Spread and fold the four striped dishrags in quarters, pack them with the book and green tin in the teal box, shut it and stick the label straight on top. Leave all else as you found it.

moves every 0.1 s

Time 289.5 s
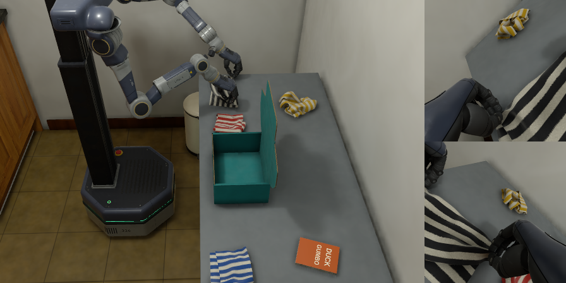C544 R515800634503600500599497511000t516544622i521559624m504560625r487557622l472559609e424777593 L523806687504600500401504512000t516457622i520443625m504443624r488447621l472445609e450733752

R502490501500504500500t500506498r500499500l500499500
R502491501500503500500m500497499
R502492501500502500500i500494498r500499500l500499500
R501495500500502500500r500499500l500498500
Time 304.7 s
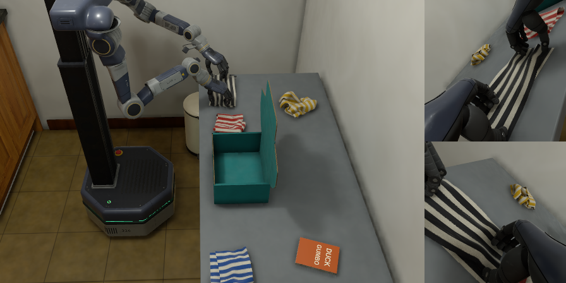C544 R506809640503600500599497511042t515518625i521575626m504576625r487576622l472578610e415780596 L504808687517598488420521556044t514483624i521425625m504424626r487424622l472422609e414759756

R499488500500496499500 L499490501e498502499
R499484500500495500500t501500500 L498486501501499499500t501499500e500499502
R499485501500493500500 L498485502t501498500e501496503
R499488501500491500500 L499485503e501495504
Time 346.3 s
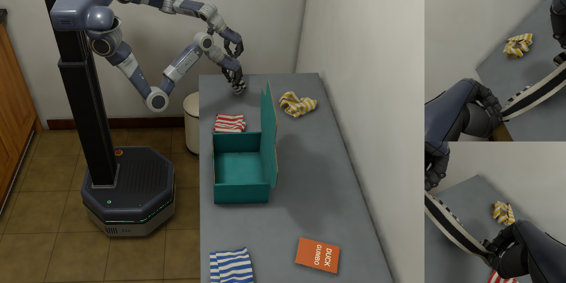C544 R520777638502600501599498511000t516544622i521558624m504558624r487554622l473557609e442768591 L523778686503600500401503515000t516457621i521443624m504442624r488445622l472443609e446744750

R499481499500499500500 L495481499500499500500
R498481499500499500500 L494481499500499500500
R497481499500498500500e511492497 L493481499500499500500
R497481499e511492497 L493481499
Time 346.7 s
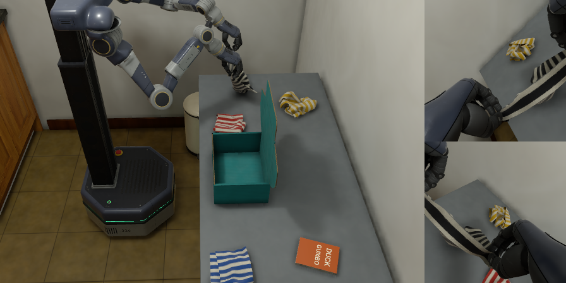C544 R519769638502600500599498513000t516544622i521558624m504558624r487554622l473557609e447765590 L521769686503600500401503514000t516457621i521443624m504442624r488445622l472443609e447741750

R497481499500499500500e510492499 L493481499500499500500
R496481500e510492500 L493481500
R496481499501499500500 L493481500
R496482499500499500500 L492482499500499501500
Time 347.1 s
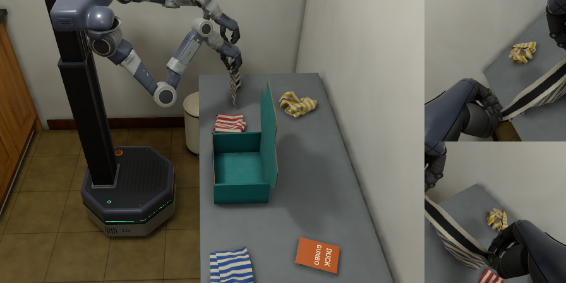C544 R518761638502600501599497514000t516544622i521558624m504558624r487554622l473557609e451762590 L518761686503600500401503513000t516457621i521443624m504442624r488445622l472443609e449738751

R496484499500499500500 L493484499
R496486499 L494486499
R496488499500499500500 L494488500
R496490500 L495490500e502493502
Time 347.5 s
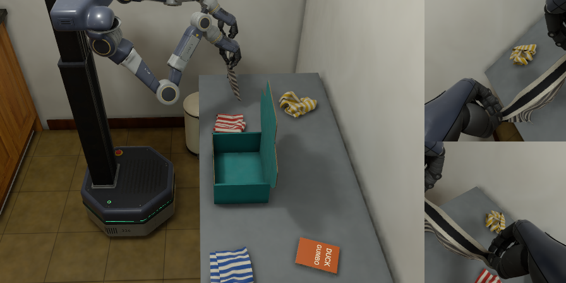C544 R517755637502600501599498516000t516544622i521558624m504558624r487554622l473557609e454759591 L516755686503600500401503512000t516457621i521443624m504442624r488445622l472443609e450735751

R497492500 L496492500
R498495499 L497494500
R498497499 L498497499
hold
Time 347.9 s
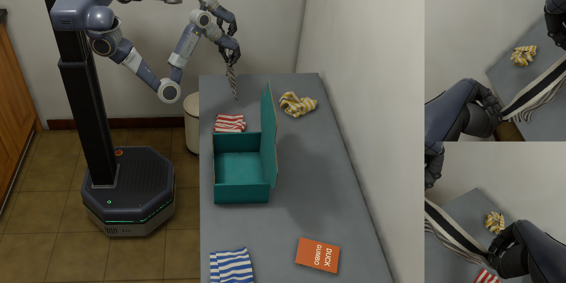C544 R516752637502600501599498516000t516544622i521558624m504558624r487554622l473557609e455758591 L515752686503600500401503512000t516457621i521443624m504442624r488445622l472443609e451734752

hold
L499499500500499499500
hold
hold
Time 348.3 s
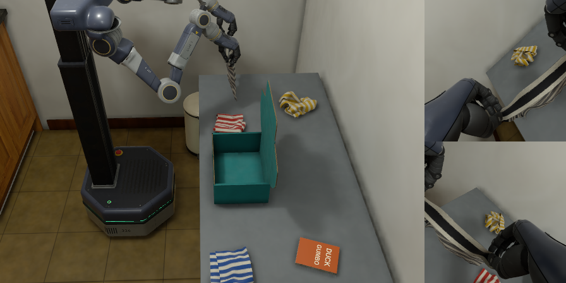C544 R516752637502600501599498516000t516544622i521558624m504558624r487554622l473557609e455758591 L515752686503600500401503511000t516457621i521443624m504442624r488445622l472443609e451734752

hold
hold
hold
hold
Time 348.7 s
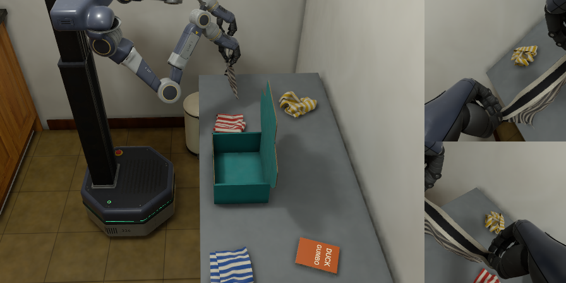C544 R516752637502600501599498516000t516544622i521558624m504558624r487554622l473557609e455758591 L515752686503600500401503511000t516457621i521443624m504442624r488445622l472443609e451734752

hold
hold
hold
hold
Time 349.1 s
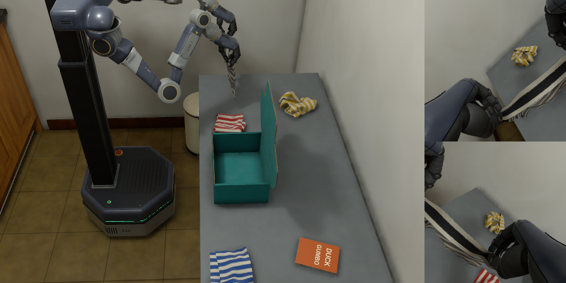C544 R516752637502600501599498516000t516544622i521558624m504558624r487554622l473557609e455758591 L515752686503600500401503511000t516457621i521443624m504442624r488445622l472443609e451734752

hold
hold
hold
hold
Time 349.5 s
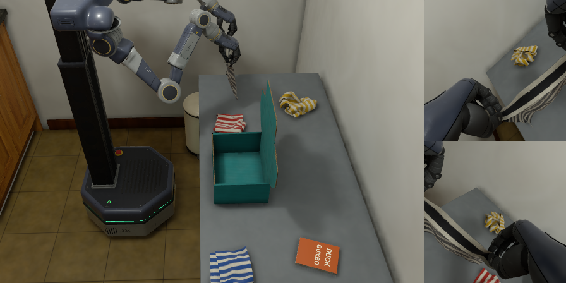C544 R516752637502600501599498516000t516544622i521558624m504558624r487554622l473557609e455758591 L515752686503600500401503511000t516457621i521443624m504442624r488445622l472443609e451734752

hold
hold
hold
hold
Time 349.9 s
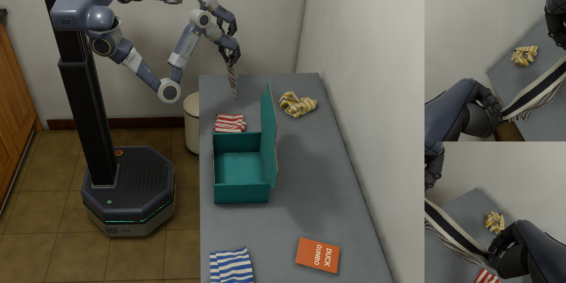C544 R516752637502600501599498516000t516544622i521558624m504558624r487554622l473557609e455758591 L515752686503600500401503511000t516457621i521443624m504442624r488445622l472443609e451734752

hold
hold
hold
R497500499 L496500499
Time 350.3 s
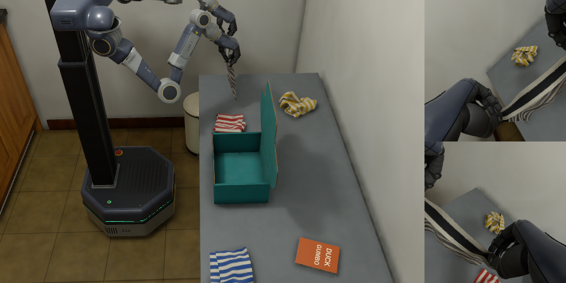C544 R516752637502600501599498516000t516544622i521558624m504558624r487554622l473557609e455758591 L515752686503600500401503511000t516457621i521443624m504442624r488445622l472443609e451734752

R494500499 L493500499
R491499500 L491499500
R489499500500500499500 L490499500
R487500499 L488500499
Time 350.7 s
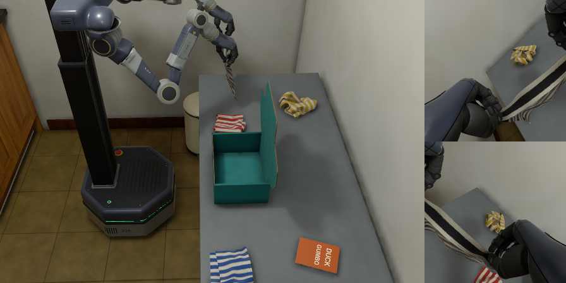C544 R513752638503600501599497516000t516544622i521558624m504558624r487554622l473557609e454759591 L512752686504600500401504511000t516457621i521443624m504442624r488445622l472443609e450735753

R486500499 L486500499
R485501499 L485501499
R484501499 L484501499
R482501499 L482501499500501501500e495501504
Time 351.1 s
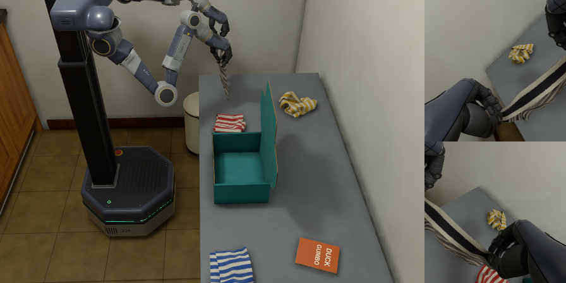C544 R507753637503600501599497516000t516544622i521558624m504558624r487554622l473557609e451762591 L505753686504600500401504511000t516457621i521443624m504442624r488445622l472443609e447737754

R480502499 L480502499e494502505
R479503499 L480502499e494503504
R479503500 L479503499
R480504499 L480504499
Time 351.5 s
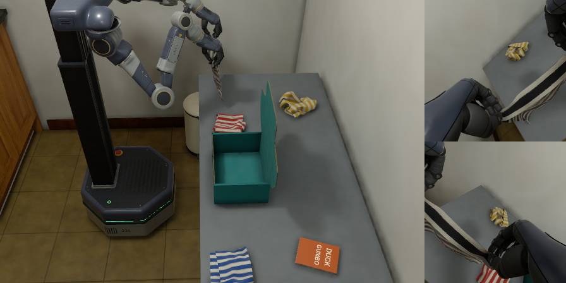C544 R498754637503600501599497516000t516544622i521558624m504558624r487554622l473557609e447765591 L497754686503600500401503512000t516457621i521443624m504442624r488445622l472443609e444738756

R480504499 L481504499
R480506499 L480506499
R480508499 L479508499
R480511499 L479511499501500500500
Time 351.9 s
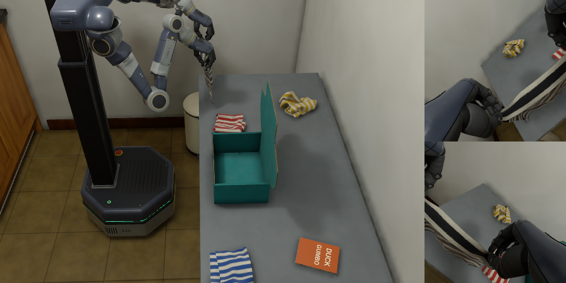C544 R490757637503600501599497516000t516544622i521558624m504558624r487554622l473557609e441769591 L488757686503600499401503512000t516457621i521443624m504442624r488445622l472443609e440742757

R480514499 L480514499e488509504
R481517499 L481516499e486509504
R483518499 L483517499e484511504
R487518499 L487518499e483511502
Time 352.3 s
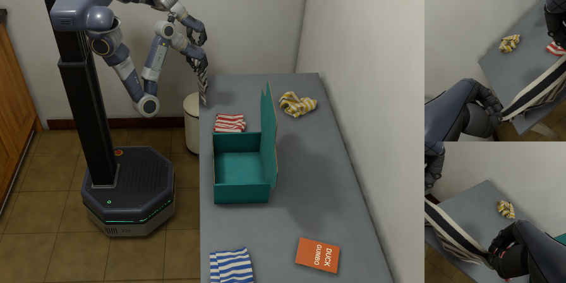C544 R482765637503600501599497516000t516544622i521558624m504558624r487554622l473557609e430775591 L480764686503600500401503512000t516457621i521443624m504442624r488445622l472443609e434746758

R492517499e473509498 L492517499e485509502
R500518500e478507499 L500517499e488506502
R507518500e483506500 L507518500e491505501
R513517499e489504500 L513517500e495504501
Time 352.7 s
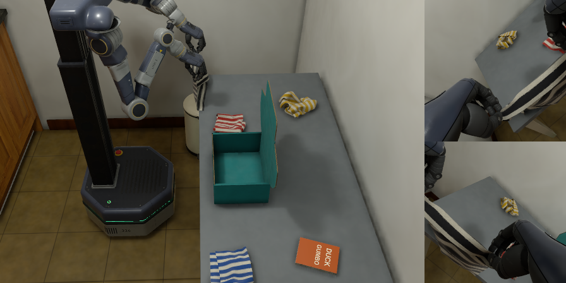C544 R481773637503600501599497516000t516544622i521558624m504558624r487554622l473557609e419778591 L480773685503600500401503512000t516457621i521443624m504442624r488445622l472443609e429749759

R516515500e495502499 L516515500
R517512500500500499500e500500499 L516512500
R517510500 L516510500
R517509500 L518508500
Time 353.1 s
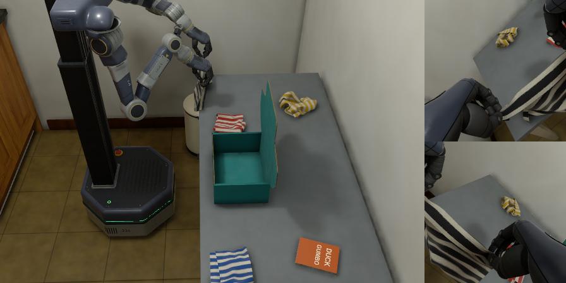C544 R489779637503600501599497516000t516544622i521558624m504558624r487554622l473557609e419778590 L488779686502600500401502512000t516457621i521443624m504442624r488445622l472443609e429750758

R518508500 L519508500
R519507500 L519508500
R520506500 L520507500
R520506500 L520506500e508497498
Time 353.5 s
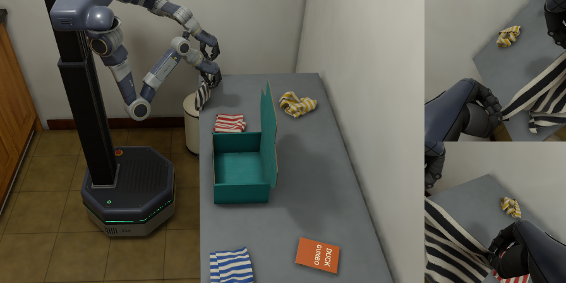C544 R498782637503600501599497516000t516544622i521558624m504558624r487554622l473557609e423777589 L497782686502600500401502512000t516457621i521443624m504442624r488445622l472443609e432750756

R520506501 L520506501e509496498
R520507501 L520506501e508498497
R519507500 L519507500e508499496
R519507500 L519507500e508499495
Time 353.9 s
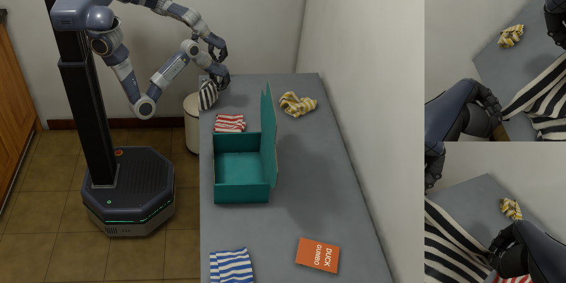C544 R508786638503600501599497516000t516544622i521558624m504558624r487554622l473557609e429775588 L506786686502600500401502512000t516457621i521443624m504442624r488445622l472443609e436749754

R519507500 L519507500e508499495
R519507500 L519507500e509498495
R519507500 L519507500e509498495
R518506500 L518506500e509498495
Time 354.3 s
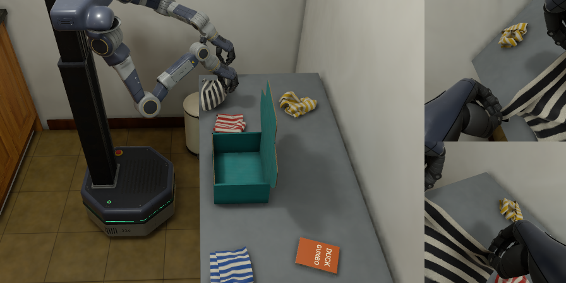C544 R517789638503600501599497516000t516544622i521558624m504558624r487554622l473557609e434773588 L515789686502600501401502512000t516457621i521443624m504442624r488445622l472443609e440748752

R516505500 L516505500e508498495
R515505500 L515505500e508498495
R514505500 L514505500e507499495
R511504500 L512504501e506499496
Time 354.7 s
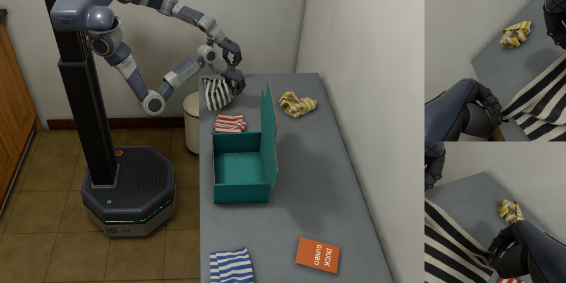C544 R524792638503600501599497516000t516544622i521558624m504558624r487554622l473557609e438770588 L522792686502600500401502512000t516457621i521443624m504442624r488445622l472443609e443747749

R510503500 L510503500e505498497
R509503500 L509502500500500499500e505498497
R507502500 L507502500
R505501500 L505502500
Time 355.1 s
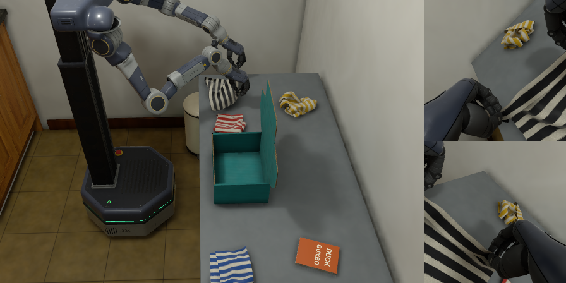C544 R528793638504600501599496516000t516544622i521558624m504558624r487554622l473557609e441769588 L527794686503600500401503512000t516457621i521443624m504442624r488445622l472443609e445747748

R504501500 L504501500
hold
hold
hold
hold
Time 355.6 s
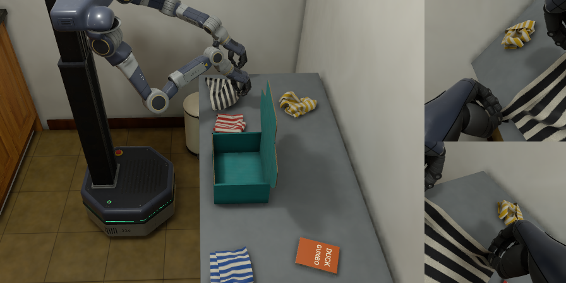C544 R530794638504600501599496516000t516544622i521558624m504558624r487554622l473557609e442768589 L528794687503600500401503512000t516457621i521443624m504442624r488445622l472443609e446746748

R498497499 L498497499
R497493499 L497494499
R496490499 L497490500
R496488499 L496487500
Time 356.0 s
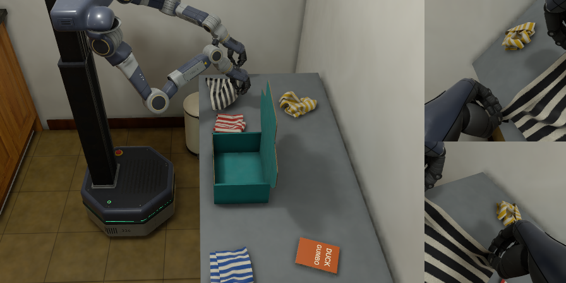C544 R529791638504600501599496516000t516544622i521558624m504558624r487554622l473557609e442768588 L527791686503600500401503512000t516457621i521443624m504442624r488445622l472443609e446746748

R495485500 L494485500499500500500
R493483500 L493483499
R491480499 L492480499
R490479499 L491478499e503490505
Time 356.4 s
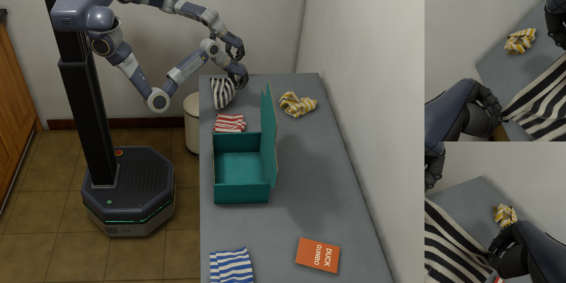C544 R526783638504600501599496516000t516544622i521558624m504558624r487554622l473557609e443768588 L524783686503600499401503512000t516457621i521443624m504442624r488445622l472443609e446744750

R489478499 L489477499e502490506
R487477499 L488477499e501492505
R486476499 L487477499e501492505
R486476499 L486476499e501491505
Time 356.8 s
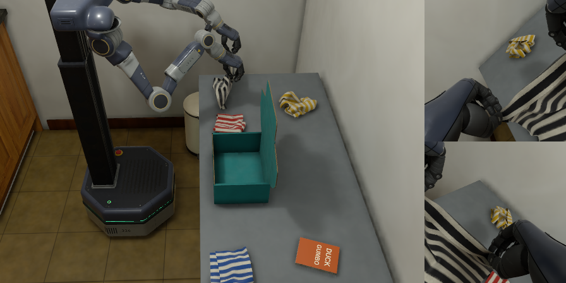C544 R520773638504600501599496516000t516544622i521558624m504558624r487554622l473557609e445766588 L519773686503600499401504512000t516457621i521443624m504442624r488445622l472443609e446740752

R485476499 L485475499e501491505
R483475499 L483475499e502491505
R482476499 L482476499e501492505
R482478499 L482478499e501492504
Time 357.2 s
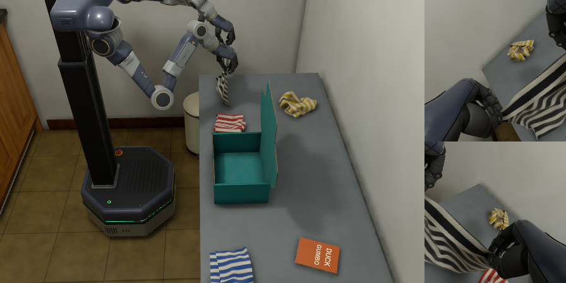C544 R513762637504600501599496516000t516544622i521558624m504558624r487554622l473557609e447764588 L512762686504600499401504512000t516457621i521443624m504442624r488445622l472443609e446736755

R481481499 L481481499e500493504
R479485499 L479484499e499495504
R478489499 L478489499e497497504
R477493499 L477493498
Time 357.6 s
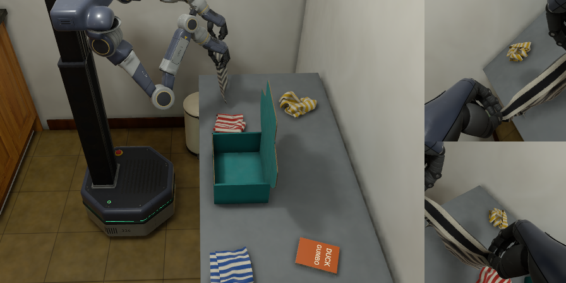C544 R504756637504600501599496516000t516544622i521558624m504558624r487554622l473557609e448764588 L503756686504600499401504512000t516457621i521443624m504442624r488445622l472443609e446734757

R476495499 L476495498
R474496499e497502498 L474495499
R472496499 L473496499
R472497498 L472497498
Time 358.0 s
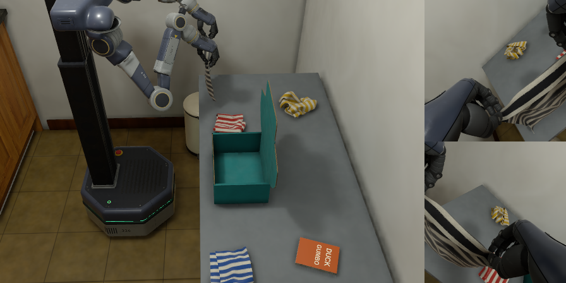C544 R493755637504600501599496516000t516544622i521558624m504558624r487554622l473557609e446765588 L492755686504600499401504512000t516457621i521443624m504442624r488445622l472443609e443735758

R473497499e497502499 L472498498e496500503
R475496500500499500500e510487476 L474498499
R474500499e516476461 L474500499
R473504497e514475463 L473502498
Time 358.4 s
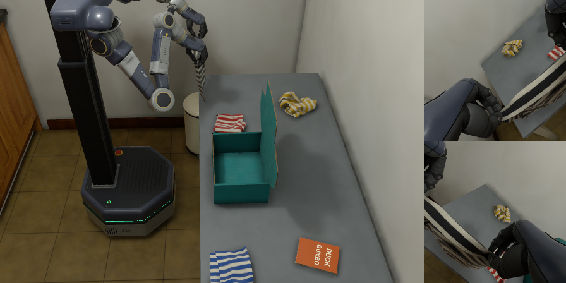C544 R481755637505600501598495517000t516544622i521558624m504558624r487554622l473557609e449761579 L480755685504600499401504512000t516457621i521443624m504442624r488445622l472443609e441736760

R474508497500500501500e505484474 L474507498
R476513498e494498486 L476513499
R483516500e486508492 L484516499
R493517500 L493517499
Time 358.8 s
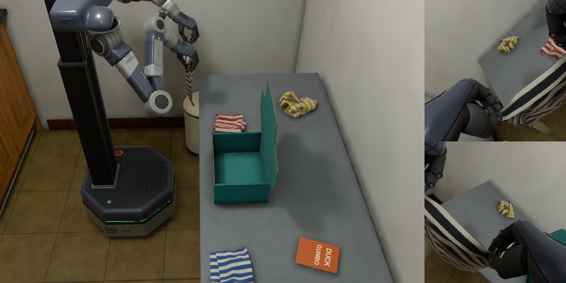C544 R473760637504600501599496517000t516544622i521558624m504558624r487554622l473557609e447759571 L472760685504600499401504512000t516457621i521443624m504442624r488445622l472443609e436740761

R499517500 L498517499
R500518499 L500518500
R499516499 L500516500
R499514500 L499514500
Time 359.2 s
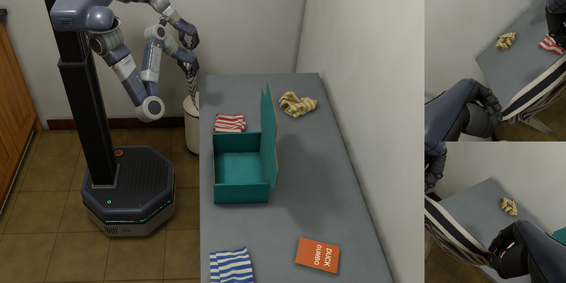C544 R473768637504600501599496517000t516544622i521558624m504558624r487554622l473557609e439763568 L472768685503600499401503512000t516457621i521443624m504442624r488445622l472443609e431743762

R499512500 L499512500
R499509500 L499509499
R499505499 L499505499
hold
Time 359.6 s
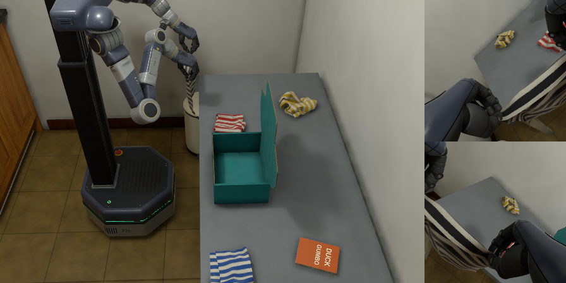C544 R473772636504600501599496517000t516544622i521558624m504558624r487554622l473557609e435765567 L472772685503600499401503512000t516457621i521443624m504442624r488445622l472443609e428745762

hold
hold
hold
hold
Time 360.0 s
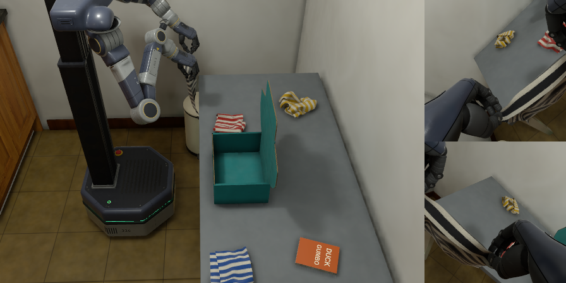C544 R473772636504600501599496517000t516544622i521558624m504558624r487554622l473557609e435765567 L472772685503600499401503512000t516457621i521443624m504442624r488445622l472443609e428745762

hold
hold
hold
hold
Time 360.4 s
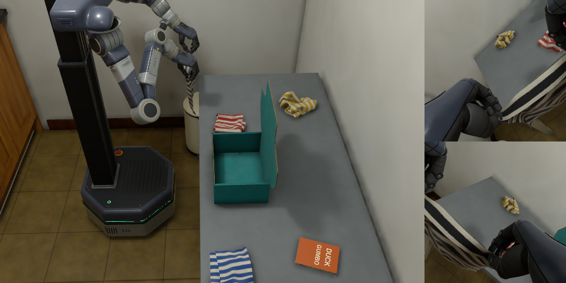C544 R473772636504600501599496517000t516544622i521558624m504558624r487554622l473557609e435765567 L472772685503600499401503512000t516457621i521443624m504442624r488445622l472443609e428745762

hold
hold
hold
hold
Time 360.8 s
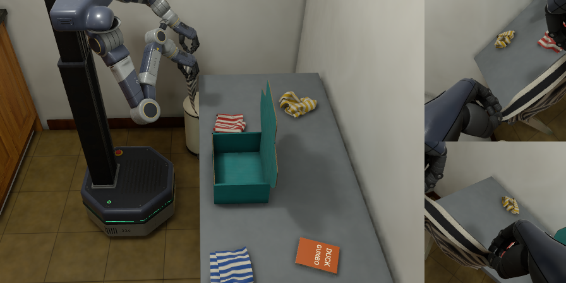C544 R473772636504600501599496517000t516544622i521558624m504558624r487554622l473557609e435765567 L472772685503600499401503512000t516457621i521443624m504442624r488445622l472443609e428745762

hold
hold
hold
hold
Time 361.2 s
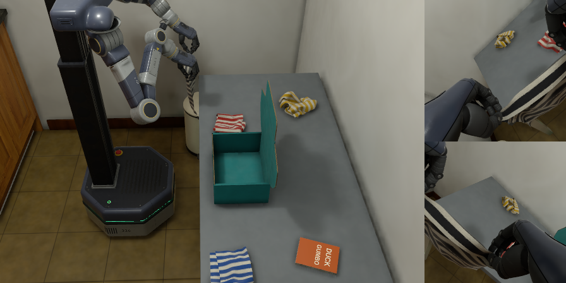C544 R473772636504600501599496517000t516544622i521558624m504558624r487554622l473557609e435765567 L472772685503600499401503512000t516457621i521443624m504442624r488445622l472443609e428745762

hold
hold
hold
hold
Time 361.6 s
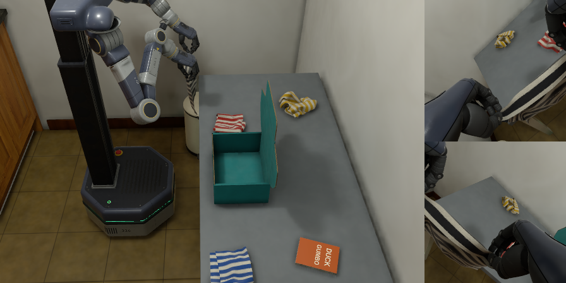C544 R473772636504600501599496517000t516544622i521558624m504558624r487554622l473557609e435765567 L472772685503600499401503512000t516457621i521443624m504442624r488445622l472443609e428745762

R500502500 L499502500
R500505500 L500505501e497498503
R501507501 L501507501
R502509501500501500500e498500497 L502508501
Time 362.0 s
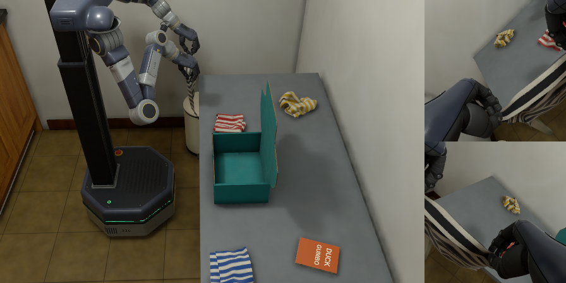C544 R474774637504600501599496517000t516544622i521558624m504558624r487554622l473557609e433765567 L473774685503600499401503512000t516457621i521443624m504442624r488445622l472443609e427745763

R503511501e497500496 L503510501
R505511500e494500497 L505512502
R507512500 L506513501500499499500
R508513500 L508512501
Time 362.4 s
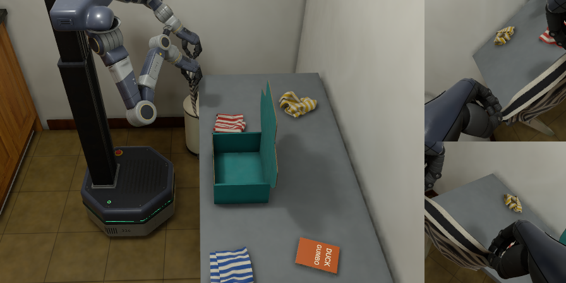C544 R477780637503600501599496516000t516544622i521558624m504558624r487554622l473557609e431766565 L475780686504600499401504511000t516457621i521443624m504442624r488445622l472443609e425746763

R511512500 L511511500500500500500
R513510500 L513511500
R516509500 L516510500
R518509500 L517509501
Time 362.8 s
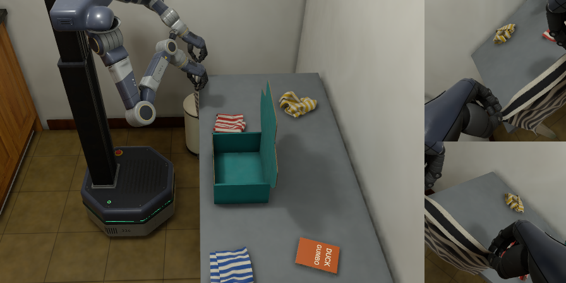C544 R483785637503600501599497516000t516544622i521558624m504558624r487554622l473557609e430766565 L482785686503600500401503511000t516457621i521443624m504442624r488445622l472443609e425746762

R518508501 L517507500
R517506501 L518505500e509498498
R517505500 L518505500e509497498
R517504500 L517505501e508498497
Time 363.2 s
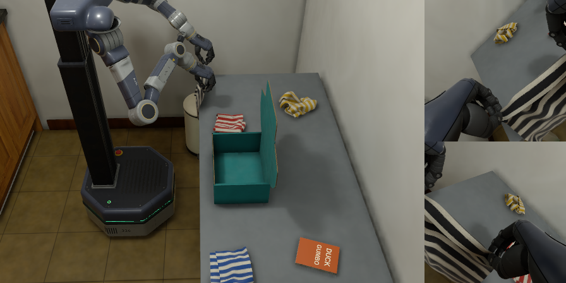C544 R492788638503600501599497516000t516544622i521558624m504558624r487554622l473557609e433765565 L491788686503600499401503511000t516457621i521443624m504442624r488445622l472443609e429746761

R518504500 L517504501e508499497
R518504500 L518503501e509499496
R518503500 L519502500e509498496
R518503500 L518503500e510498495
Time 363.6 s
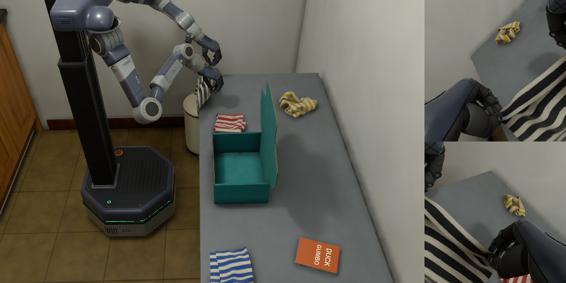C544 R500789638503600501599497516000t516544622i521558624m504558624r487554622l473557609e437763566 L499789687503600500401503511000t516457621i521443624m504442624r488445622l472443609e432745759

R518503500 L518503500e510498496
R518502501 L518503500
R518502500 L519502501
R518502500 L518502501
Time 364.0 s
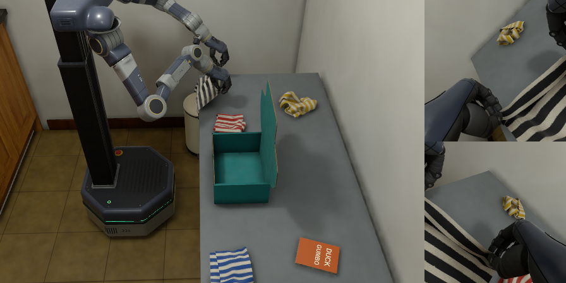C544 R509791638503600501599497516000t516544622i521558624m504558624r487554622l473557609e441761567 L508791687503600500401503511000t516457621i521443624m504442624r488445622l472443609e437744757

R518503500e512492502 L518502500
R518502500 L518502501
R518502500 L518502500
R518502501 L518502500e511495494
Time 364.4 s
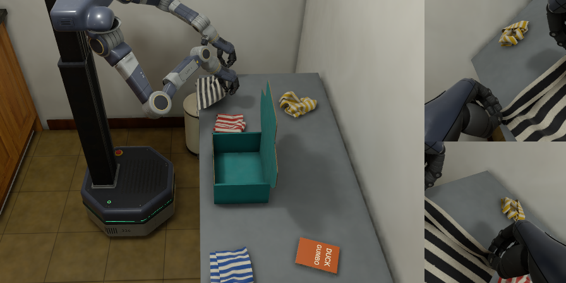C544 R518792638503600501599497516000t516544622i521558624m504558624r487554622l473557609e446758568 L516792687503600500401503511000t516457621i521443624m504442624r488445622l472443609e441744755

R518502500 L517502500e511494495
R517502500 L517501501
R515501500 L515501501
R512500500 L512501500
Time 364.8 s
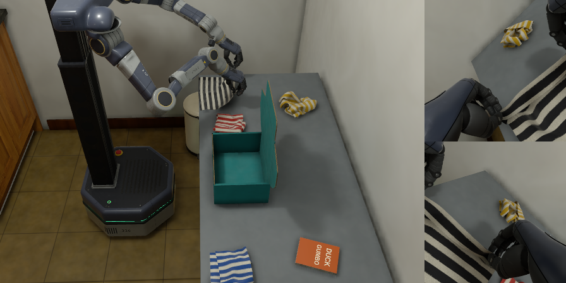C544 R525793638503600501599497516000t516544622i521558624m504558624r487554622l473557609e450756571 L524793687503600500401503511000t516457621i521443624m504442624r488445622l472443609e445742752

R510500500 L511500500
R509501500 L509500500
R507501500 L506500500
R504500500 L504500500500500499500
